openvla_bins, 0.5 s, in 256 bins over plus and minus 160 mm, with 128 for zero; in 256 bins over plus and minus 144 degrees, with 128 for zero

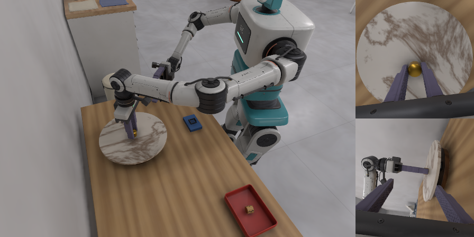R -110 -128 1018, -32 66 -68, 0 71 70, 100. L -186 57 900, -1 70 71, -19 70 -69, 31. Base. Camera 746, 0 -71 -71

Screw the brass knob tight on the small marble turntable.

128 128 128 128 128 128 200 128 128 128 128 128 128 116 128 128 128
